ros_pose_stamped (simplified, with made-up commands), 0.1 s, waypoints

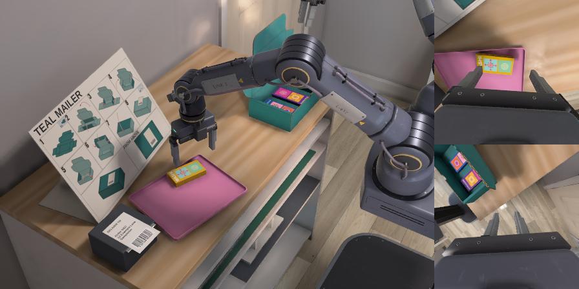R 578 -308 186, 0 25 -97, 86 -50 -12, 34. L 578 351 71, 0 -1 -100, -38 -93 1, 106. Base. Camera -83 1233 1040, 42 -63 -65, -83 -55 0
right_pose: {position: {x: 0.5782, y: -0.3079, z: 0.1862}, orientation: {x: -0.863, y: -0.490, z: -0.064, w: 0.108}}
right_gripper: {position: 0.0337}
left_pose: {position: {x: 0.5784, y: 0.3507, z: 0.0713}, orientation: {x: 0.981, y: -0.192, z: -0.001, w: 0.003}}
left_gripper: {position: 0.1057}
base: {forward: 0.0000, left: 0.0000, turn_left: 0.000}

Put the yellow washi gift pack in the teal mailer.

left_pose: {position: {x: 0.5858, y: 0.3796, z: 0.0473}, orientation: {x: 0.979, y: -0.203, z: -0.001, w: 0.002}}
base: {forward: 0.0000, left: 0.0001, turn_left: 0.000}
